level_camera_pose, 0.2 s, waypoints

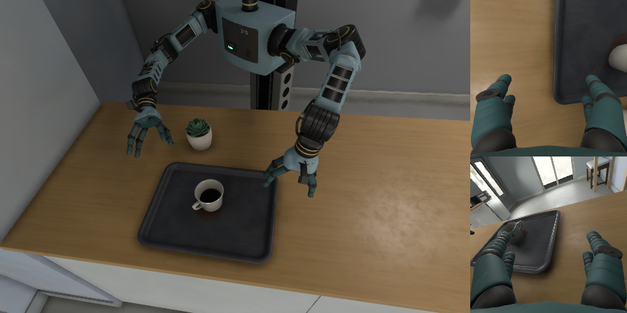R -305 609 563, 17 33 -93, -94 35 -5, 112, tips 18 -65 131, 19 65 131, -19 65 131, -19 -65 131. L 116 624 416, -21 98 -6, -96 -20 18, 112, tips 19 64 131, 19 -64 132, -19 -64 131, -19 64 131. Camera 716, -4 77 64, 100 5 0
R424652391517533407406535495112t500500500i500500500m500500500r500500500 L529656354479598494404480518112t500500500i500500500m500500500r500500500

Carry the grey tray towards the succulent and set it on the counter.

R419645398517533407406535495112i500501499m500501499r500499499 L535650360479598495404480518112t500502500i500498500m500498500r500502500
